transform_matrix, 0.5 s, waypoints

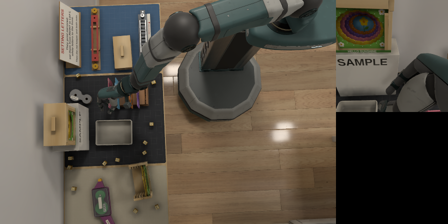R 291 -615 159, 57 -21 -79, -38 -93 -2, 6, tips 15 32 124, 15 62 126, 6 44 74. Base. Camera 456 -376 1398, -12 1 -99, 3 100 1
matrix: 0.726 -0.378 0.574 0.291 -0.312 -0.925 -0.215 -0.615 0.612 -0.023 -0.790 0.159; gripper: 0.006; thumb: 0.015 0.032 0.124; index: 0.015 0.062 0.126; middle: 0.006 0.044 0.074
base: 0.000 0.000 0.000

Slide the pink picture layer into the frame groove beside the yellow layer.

matrix: 0.727 -0.378 0.573 0.292 -0.312 -0.926 -0.214 -0.615 0.612 -0.023 -0.791 0.158; thumb: 0.015 0.031 0.124; index: 0.015 0.062 0.125; middle: 0.006 0.044 0.075
base: -0.074 0.000 0.000
